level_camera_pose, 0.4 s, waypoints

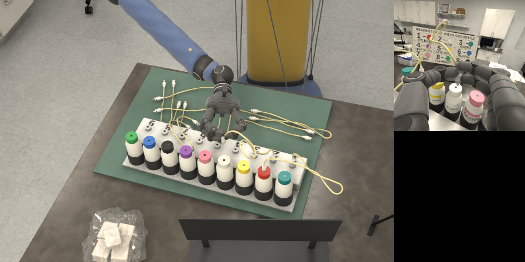R -27 1321 1069, -3 4 -100, -100 -9 2, 0, tips 0 -13 159, 15 4 159, -15 13 161. Base. Camera 1548, -6 77 64, 100 8 0
R493830517497504400400491502000t500500500i500500500m500500500 B500500500

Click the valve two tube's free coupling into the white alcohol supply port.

R492834508494497400400499506000t500514492i500492495m500487493
